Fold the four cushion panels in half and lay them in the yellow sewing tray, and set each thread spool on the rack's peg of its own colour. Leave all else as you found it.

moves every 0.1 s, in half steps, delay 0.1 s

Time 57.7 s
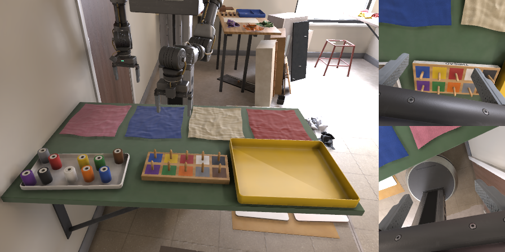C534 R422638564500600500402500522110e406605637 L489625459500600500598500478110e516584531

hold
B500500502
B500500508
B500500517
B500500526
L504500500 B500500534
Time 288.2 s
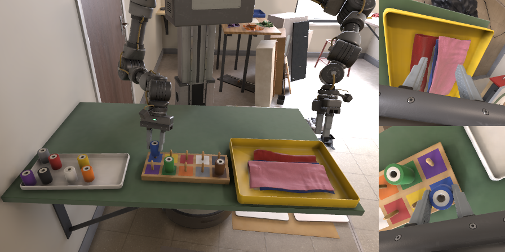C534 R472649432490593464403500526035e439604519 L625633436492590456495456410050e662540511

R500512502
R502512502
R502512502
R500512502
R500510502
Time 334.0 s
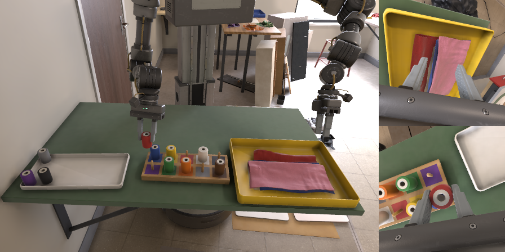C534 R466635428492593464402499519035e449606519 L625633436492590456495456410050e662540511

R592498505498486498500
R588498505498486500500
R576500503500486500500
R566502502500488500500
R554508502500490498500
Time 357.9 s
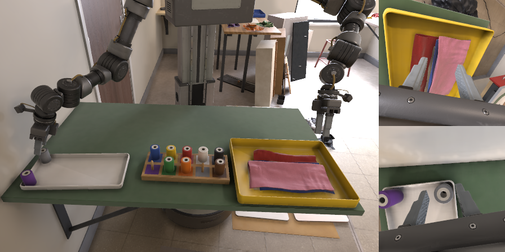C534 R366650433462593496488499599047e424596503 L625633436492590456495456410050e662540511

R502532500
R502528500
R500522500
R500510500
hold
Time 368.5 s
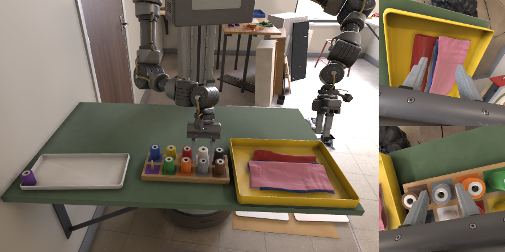C534 R515644413498593463400500506047e463600490 L625633436492590456495456410050e662540511

R410484491498522500500
R398496492498526500500
R396500492500528500500
R394500491500528502500
R394500491500528502500
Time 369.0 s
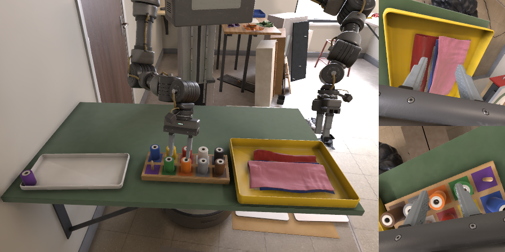C534 R493639412491593463403501525047e454602495 L625633436492590456495456410050e662540511

R394500491500528500500
R392502491500528500500
R390500491500528502500
R390500493500528502500
R390502493500528500500
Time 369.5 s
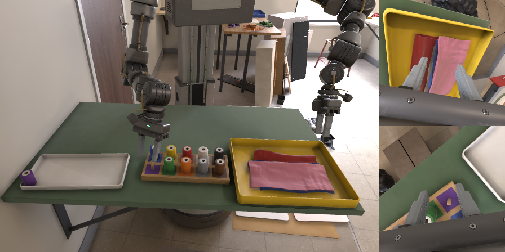C534 R466640409482593467412501548047e446602498 L625633436492590456495456410050e662540511

R388502493500528500500
R388500491500530500500
R386500492500530502500
R390502491500528502500
R390502493500528500500
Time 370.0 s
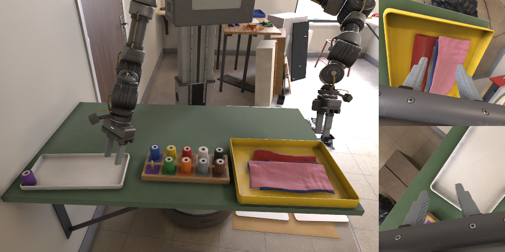C534 R437640407475593472427501568047e441600499 L625633436492590456495456410050e662540511

R390502493500528500500
R392502493500528500500
R390502493500528502500
R390502493500528502500
R392504493500528500500
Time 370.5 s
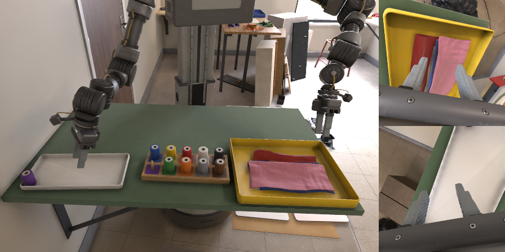C534 R410641405469593479446500584047e435597494 L625633436492590456495456410050e662540511

R394504493500528500500
R398502494500526500500
R402504494500526502500
R414508494500520502500
R424512495500514500500e470464468
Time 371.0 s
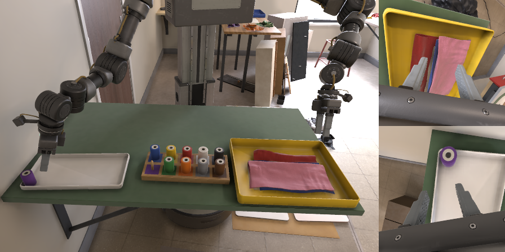C534 R386642404465593487465500594047e427589484 L625633436492590456495456410050e662540511

R438516497500510500500e473466473
R450518498498508500500
R462518495
R472512497500502502500
R484506498500502502500
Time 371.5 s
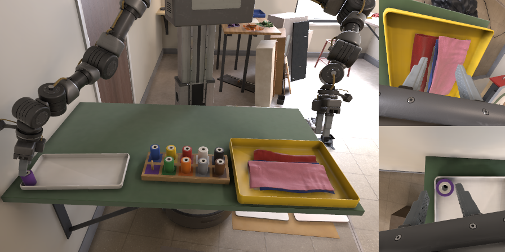C534 R368646402464593490476501597047e421581477 L625633436492590456495456410050e662540511

hold
hold
hold
R502508504
R501516506
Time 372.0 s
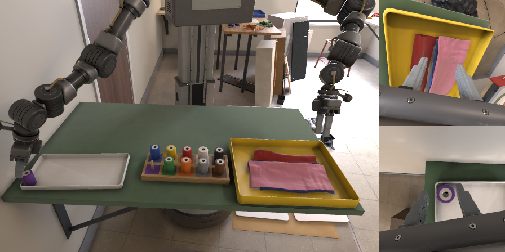C534 R366647402463593491477501597047e420580475 L625633436492590456495456410050e662540511

R501524506502500498500
R502528504
R502530502
R500530502
R500526500
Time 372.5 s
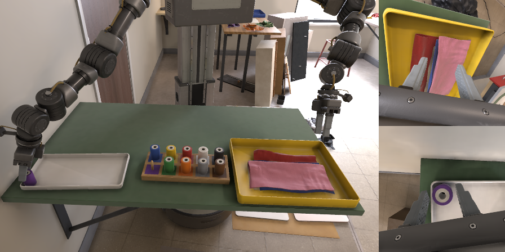C534 R366653403464593492477500597047e421579474 L625633436492590456495456410050e662540511

R500520500
R500512500
hold
hold
hold
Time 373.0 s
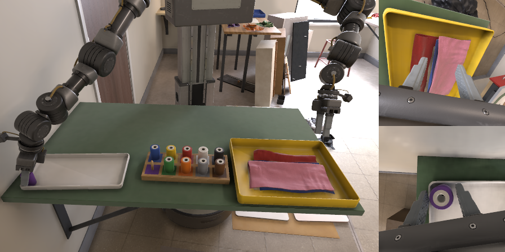C534 R366657403464593492477500597047e421576471 L625633436492590456495456410050e662540511

R502500502500500500497
hold
R500500500
R500500500500500500497
hold
R500500500500500500497
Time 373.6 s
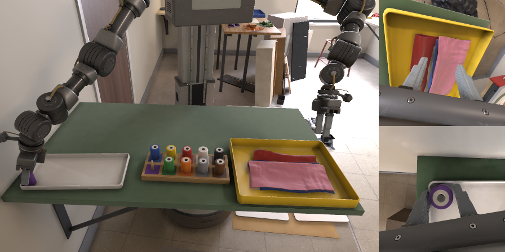C534 R366657403464593491477500597041e421577471 L625633436492590456495456410050e662540511

hold
R500498500500500500497
hold
R500500500500500500497
hold
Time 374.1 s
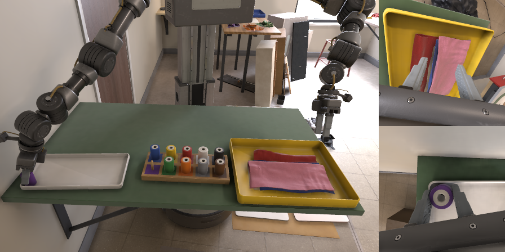C534 R366657403464593492477500597035e421577471 L625633436492590456495456410050e662540511

hold
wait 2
R500488500
R500474500
R500458500
R500446500
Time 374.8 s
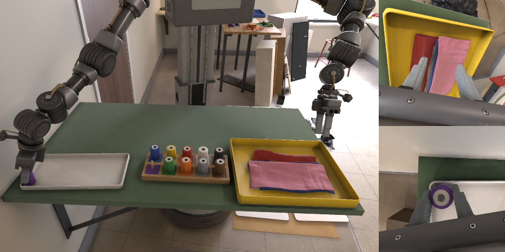C534 R366655403464593492477500597034e421578472 L625633436492590456495456410050e662540511

R502436500
R510434501500496500500
R536436504500486500500
R565442510500478500500
R581464512500472500500
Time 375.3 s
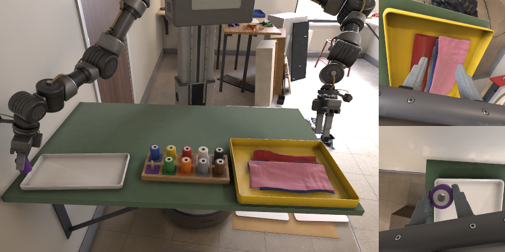C534 R368641403464593491475500597034e421583480 L625633436492590456495456410050e662540511

R587486510500470500500
R591500511502468500500
R594502509502468500500
R595502511500468500500
R597500512500470498500
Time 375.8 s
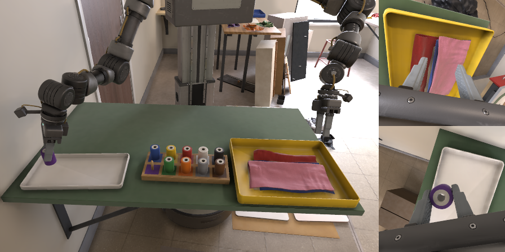C534 R391635406468593481449500586034e429594491 L625633436492590456495456410050e662540511

R599500514500470498500
R603500512500470500500
R603502512500470500500
R603500510500468500500
R603500512500468500500
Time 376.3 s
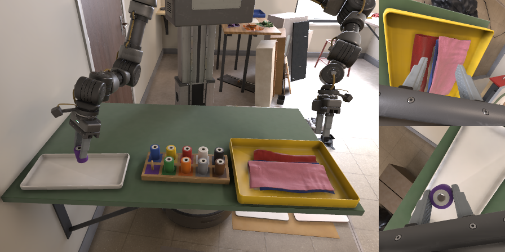C534 R417635409474593473428500569034e439600499 L625633436492590456495456410050e662540511

R603500512500470500500
R603500512500470498500
R605502515500468498500
R603502514500468500500
R599500512500470500500
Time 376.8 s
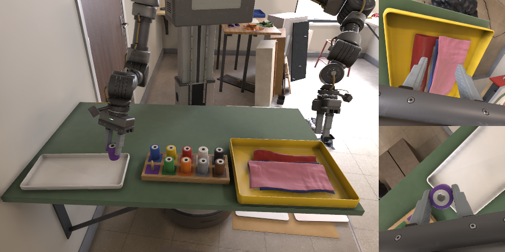C534 R443635413482593467412500547034e448604505 L625633436492590456495456410050e662540511

R589498511500472500500
R583502510500474498500
R570508508502478498500
R554514506500484500500
R540518505500488500500
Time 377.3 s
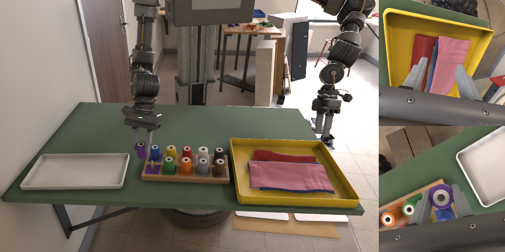C534 R465636415490593464403500526034e453605508 L625633436492590456495456410050e662540511

R528518505500490500500
R516510504
hold
hold
hold
